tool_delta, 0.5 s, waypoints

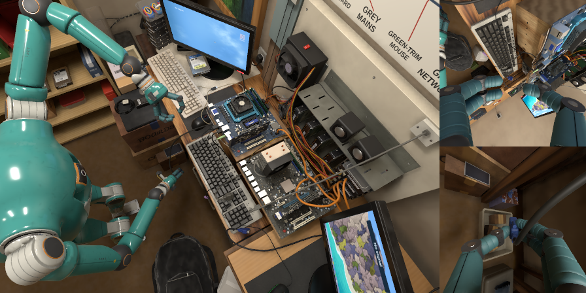R -210 1268 412, 33 65 69, 61 -70 36, 6, tips 0 -11 144, 12 12 146, -12 12 146. L -151 774 480, 63 63 -45, 77 -59 24, 30, tips 0 24 130, 12 -23 131, -12 -23 131. Base. Camera 1776, 2 91 42, 100 -2 0

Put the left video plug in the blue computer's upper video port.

R463550347478481439494t500535476i500469482m500469482 L500500500500500500500t500500500i500500500m500500500
